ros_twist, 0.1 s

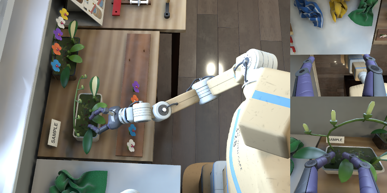R 630 -209 102, 88 -3 -47, -3 -100 0, 18, tips 0 -17 146, 0 17 146. L 453 281 389, 0 0 -100, 0 -100 0, 126, tips 0 75 146, 0 -74 147. Base. Camera 322 420 1664, 6 -43 -90, -100 -3 -5

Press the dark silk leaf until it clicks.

right_twist: {linear: {x: -0.013, y: 0.001, z: -0.049}, angular: {x: 0.00, y: 0.00, z: 0.00}}
right_gripper: {position: 0.018}
right_thumb: {thumb_x: 0.000, thumb_y: 0.000, thumb_z: 0.000}
right_index: {index_x: 0.000, index_y: 0.000, index_z: 0.000}
left_twist: {linear: {x: -0.006, y: 0.002, z: 0.001}, angular: {x: 0.00, y: 0.00, z: 0.00}}
left_gripper: {position: 0.126}
left_thumb: {thumb_x: 0.000, thumb_y: 0.000, thumb_z: 0.000}
left_index: {index_x: 0.000, index_y: 0.000, index_z: 0.000}
cmd_vel: {linear: {x: 0.000, y: 0.000}, angular: {z: 0.00}}
